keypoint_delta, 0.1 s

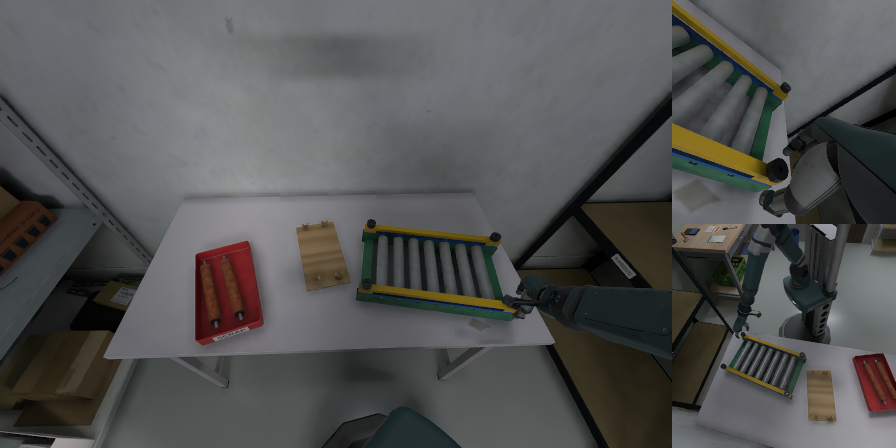R 467 639 286, 6 100 -3, 49 0 87, 35, tips 15 16 124, 15 88 126, 6 44 74. Base. Head 48 49. Camera 742, 0 75 66, 100 0 0

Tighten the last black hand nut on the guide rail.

R494502508529498498512498493t500502500i501489500m501500500 B500500500
